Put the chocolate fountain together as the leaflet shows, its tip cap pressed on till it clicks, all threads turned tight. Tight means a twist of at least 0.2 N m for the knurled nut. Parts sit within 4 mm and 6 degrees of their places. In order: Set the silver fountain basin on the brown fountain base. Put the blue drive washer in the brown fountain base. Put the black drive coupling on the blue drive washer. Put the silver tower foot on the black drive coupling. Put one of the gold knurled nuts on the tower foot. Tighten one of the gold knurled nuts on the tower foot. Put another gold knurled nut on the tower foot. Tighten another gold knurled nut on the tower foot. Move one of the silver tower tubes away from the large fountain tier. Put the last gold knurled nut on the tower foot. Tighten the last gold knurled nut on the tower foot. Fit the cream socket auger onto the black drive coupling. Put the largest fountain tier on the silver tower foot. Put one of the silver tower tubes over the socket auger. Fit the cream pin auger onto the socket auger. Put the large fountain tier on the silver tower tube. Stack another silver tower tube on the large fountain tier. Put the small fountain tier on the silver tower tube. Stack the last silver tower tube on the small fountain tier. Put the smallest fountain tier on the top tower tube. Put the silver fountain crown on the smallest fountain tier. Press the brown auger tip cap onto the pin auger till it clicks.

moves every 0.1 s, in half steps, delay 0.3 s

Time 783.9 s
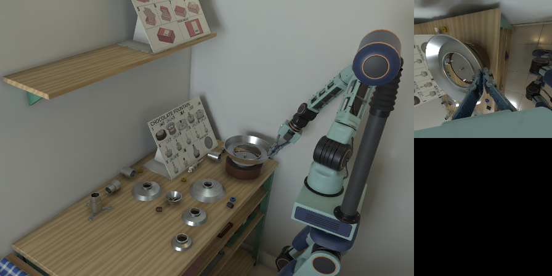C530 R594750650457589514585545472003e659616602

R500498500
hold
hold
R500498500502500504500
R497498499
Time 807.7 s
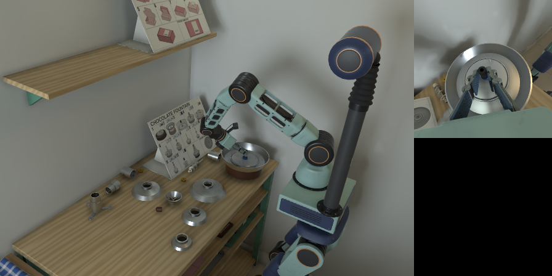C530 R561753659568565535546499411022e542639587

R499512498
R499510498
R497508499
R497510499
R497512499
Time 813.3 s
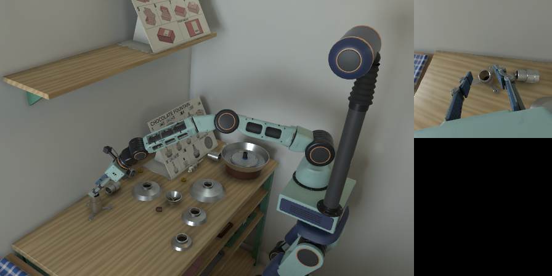C530 R401753572436576509514500599062e528669575

R500520500
hold
hold
hold
R500500500500500500464
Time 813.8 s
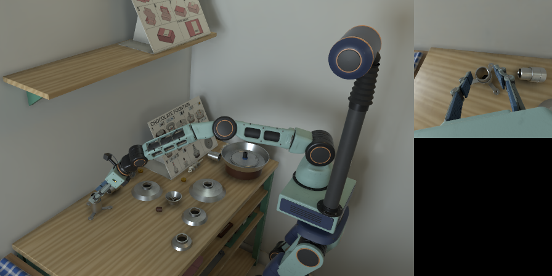C530 R401761573436576509514500599062e527675574

hold
hold
hold
hold
hold
hold
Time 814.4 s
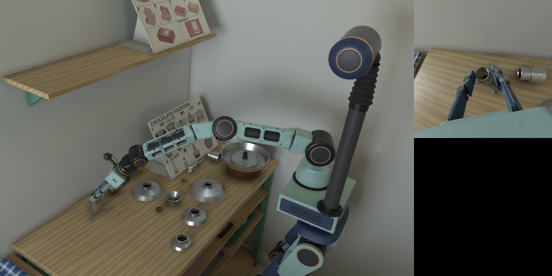C530 R401760573436576509514500599037e527675574

hold
hold
hold
R500472500
R500438500
R500400500
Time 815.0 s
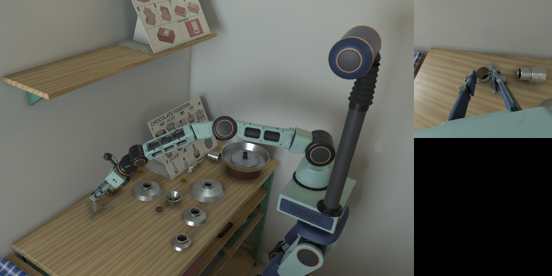C530 R401760573436576509514500599037e527675574

R504382503e516432516
R513376507500504500500e520422516
R528386514500512500500
R560420531500526500500
R593464550499540498500
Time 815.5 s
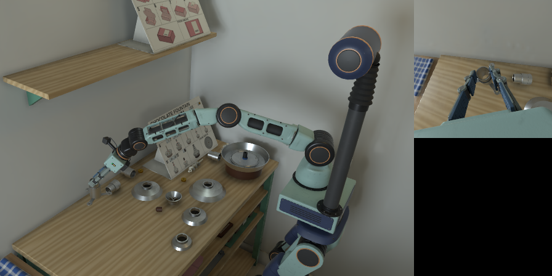C530 R402736574436576510515500599037e531659577

R609492562500548500500
R614496568499552498500
R615498565499554498500e540438465
R612500564501552497500
R612502564501550497500
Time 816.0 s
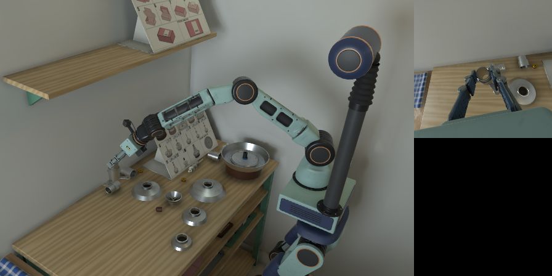C530 R426725587443576531549501587037e544630570

R614502563499552498500
R613502561499552498500
R613502561501552497500
R614500563502552499500
R613500561500550500500
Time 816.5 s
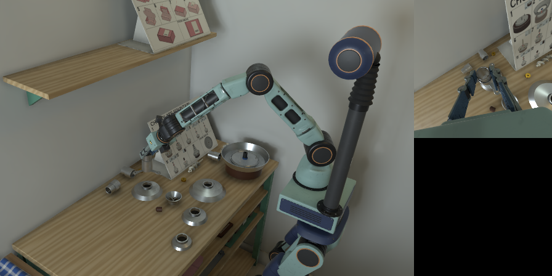C530 R457725604464577553584501555037e553619564

R613502561499550498500
R614502563499552498500e514488517
R614502563499552498500e513490520
R613500561502550499500e512492518
R615500560502552499500
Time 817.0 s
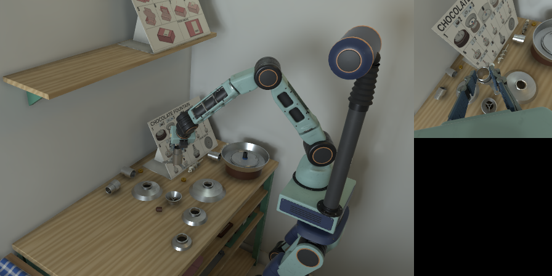C530 R488725620493577564599501510037e559614565

R615502560499552498500
R610500561499550498500
R613500561500550500500
R615500560500550500500
R612500560500550500500
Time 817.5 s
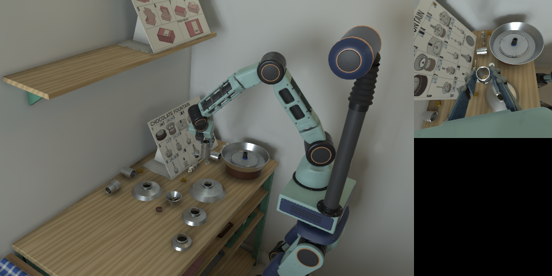C530 R519725637523577560593500464037e563611571

R613500561501550497500
R611500558501548497500
R602502554500546500500
R592506548500540500500
R552524529502524499500
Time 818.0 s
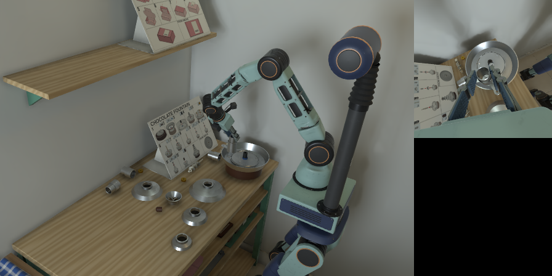C530 R550726653548577543566500425037e565612580

R516540509e483522523
R497530499e488514511
hold
hold
hold
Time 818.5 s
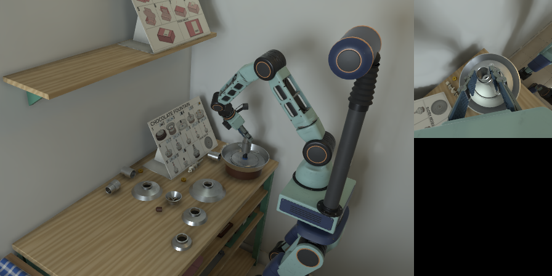C530 R563732659556576533550500414037e564615588

R500500500
R500502500
R501504502499498498500
R501508502
R500510500
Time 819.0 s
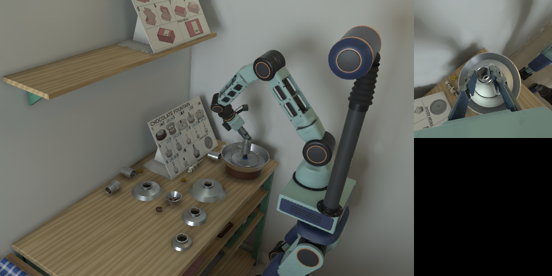C530 R563732659555577533551500414037e563616588

R499510498
R500510500
R500510500
R500510500
R500510500
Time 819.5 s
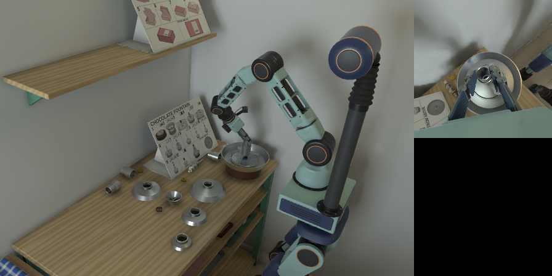C530 R563735659556576533551500414037e562617589

R500510500
R500510500
R499510498
R499510498
R500510500
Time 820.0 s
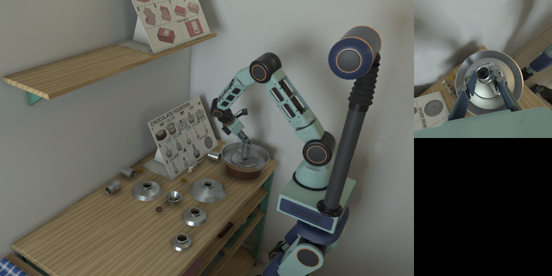C530 R563738660556576533551500414037e560619590

R500510500
R500510500
R500510500
R500510500
hold
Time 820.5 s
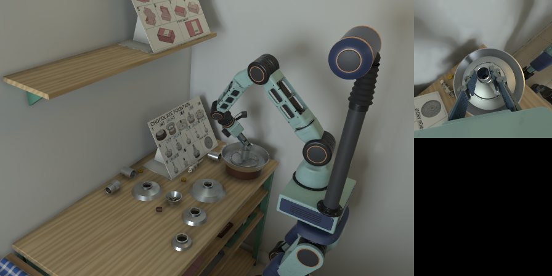C530 R563741660556576533551500414037e559621591

R500500500500500500500
hold
hold
hold
hold
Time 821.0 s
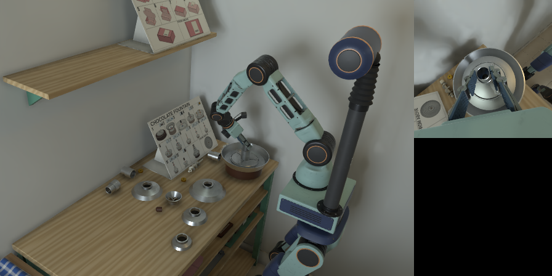C530 R563741659556576533551500414037e558621590

hold
R501500502498500501525
hold
hold
hold
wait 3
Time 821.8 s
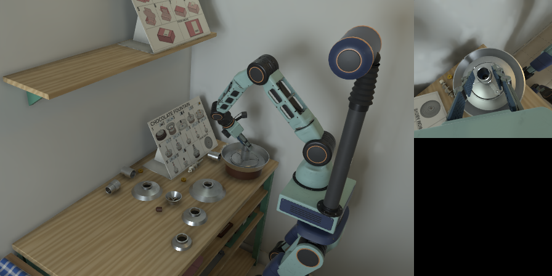C530 R563741660556576533551499414062e558621591

hold
R502482499
R502466499
R502472499
hold
R498500501
hold
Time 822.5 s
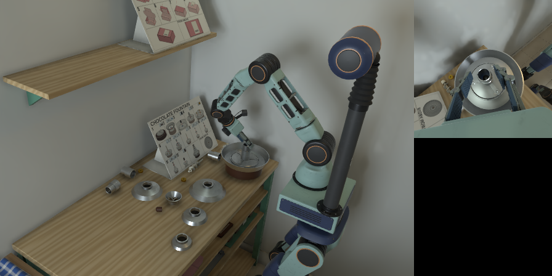C530 R563737659556576533551500414062e561618589

R500500504500498500473
R496496527497496504500
R493490554496492509500
R489484584493488513500
R487480602490486515500
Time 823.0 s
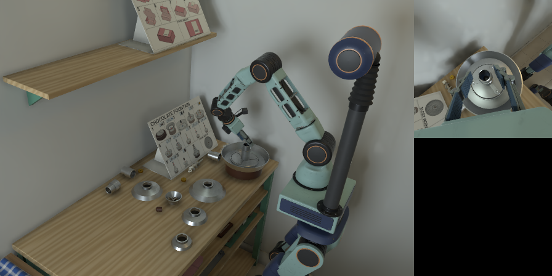C530 R563737660556576533552499414060e561619589

R484490613488482516500
R485506615487480518500
R486536603487478518500
R487566594485478519500
R489592572485478518500e529562587
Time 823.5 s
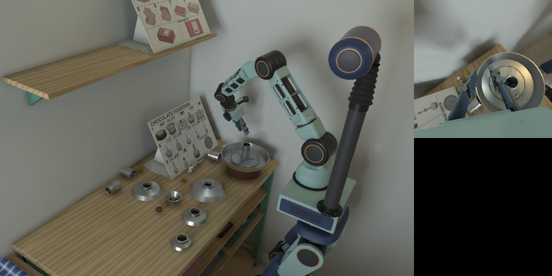C530 R559733686541586532563499422035e569622606

R492604552488480516500e529566578
R492606536490484515500
R494596526491488512500
R495580516495492507500
R497558506
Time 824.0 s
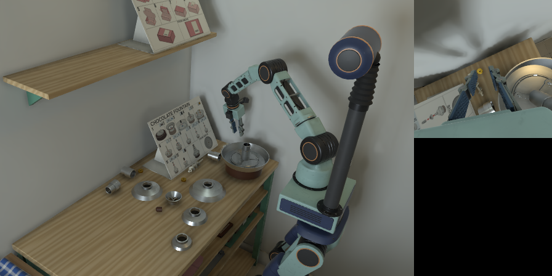C530 R557752705524594525575499434035e575635624

R497530499501498502500
hold
hold
hold
R497492499500514500500
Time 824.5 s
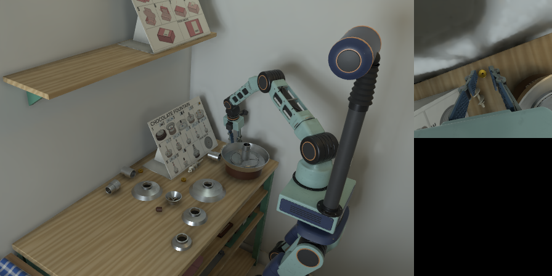C530 R556770709517596522579500439035e577648633

R494482501500528500500
R492478502500540500500
R494482501498544501500
R496506500498532501500
R498528501500516500500
